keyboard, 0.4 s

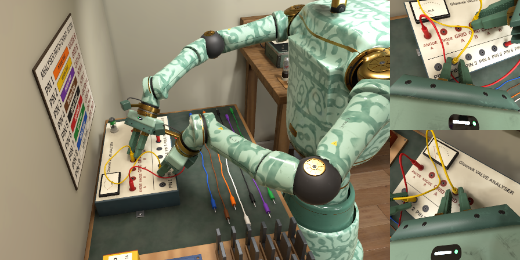R -222 613 789, -37 79 -49, -81 -1 59, 17. L -124 614 707, -57 79 23, 37 -1 93, 17. Base. Camera 699, -3 56 82, 100 6 0

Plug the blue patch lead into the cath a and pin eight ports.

R> d16 r39 w23 i3 q1 l1 L> d23 r36 s10 k2 e1 l2
